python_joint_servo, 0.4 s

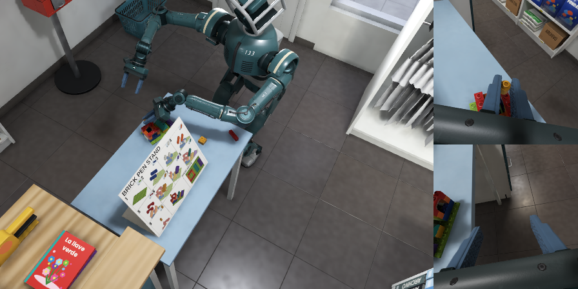R joints 60 72 -57 109 -114 54 24, 554 -329 116, 69 18 -70, 26 -97 0, 72. L joints 76 4 -75 73 -140 54 41, 637 -120 126, 69 -43 -58, -54 -84 -1, 14. Torso joints 280. Base. Camera 1188 724 1447, -43 -33 -84, -66 75 5
right.servo_j([1.049, 1.256, -0.998, 1.907, -1.993, 0.944, 0.420])
right.gripper.move(0.072)
left.servo_j([1.335, 0.077, -1.312, 1.272, -2.446, 0.947, 0.715])
left.gripper.move(0.014)
torso.move(0.280)
base.move(0.000, 0.000, 0.000)

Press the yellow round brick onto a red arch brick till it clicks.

right.servo_j([1.048, 1.257, -0.998, 1.907, -1.992, 0.942, 0.418])
left.servo_j([1.302, 0.033, -1.328, 1.168, -2.447, 0.855, 0.664])
left.gripper.move(0.008)
